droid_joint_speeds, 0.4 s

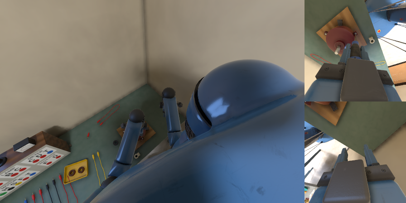R joints 31 -4 117 0 -112 -80, 351 -379 200, 0 0 -100, 75 -66 0, 52. L joints -54 16 93 0 -109 -75, 341 -149 209, 0 0 -100, -77 64 0, 30. Torso joints 817. Base. Camera 86 -45 951, 44 -35 -83, -62 -78 0

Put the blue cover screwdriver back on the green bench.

[0.00, 0.00, -0.01, 0.00, 0.00, 0.00, 0.44, 0.07, 0.12, 0.03, 0.10, -0.15, 0.28, 0.78, 0.000, 0.000, 0.000, 0.000]
